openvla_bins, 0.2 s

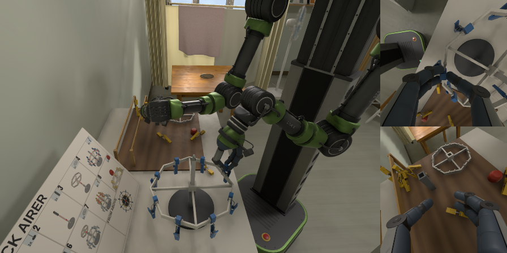R -149 -32 997, 12 22 97, 92 34 -19, 40, tips 0 -29 145, 12 28 147, -12 28 147. L 119 127 697, -3 81 58, -89 24 -38, 4, tips 0 12 144, 12 -8 146, -12 -11 146. Base. Camera 662, 3 -81 -58

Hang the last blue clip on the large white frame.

123 127 139 168 120 103 80 128 128 128 128 128 128 128 128 128 128 128 128 128 128 128 0 128 128 128 128 128 128 128 128 128 128 128 128
